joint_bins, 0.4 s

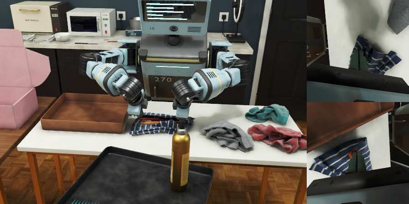R joints 135 25 -100 78 131 -104 -28, 494 -127 858, -57 9 -81, -81 11 58, 2. L joints 134 12 -99 69 128 -109 -37, 491 69 855, -58 8 -81, 80 -10 -59, 2. Torso joints 263. Base. Camera 1674 38 1477, -90 -8 -43, -9 100 1

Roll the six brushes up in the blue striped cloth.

124 123 128 113 127 121 119 8 124 120 127 110 126 121 120 10 128 128 128 128
